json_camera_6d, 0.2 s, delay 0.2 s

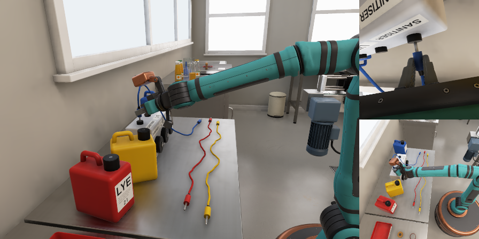R -157 -31 969, -73 24 64, -57 30 -76, 16. Camera 497, -2 -94 -34
{"arm": {"position": [-0.157, -0.031, 0.969], "rotation": [0.369, 0.926, 0.082, -0.572, 0.296, -0.765], "gripper": 0.016}}

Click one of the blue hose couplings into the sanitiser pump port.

{"arm": {"position": [-0.158, -0.014, 0.976], "rotation": [0.389, 0.918, 0.073, -0.571, 0.303, -0.763], "gripper": 0.000}}
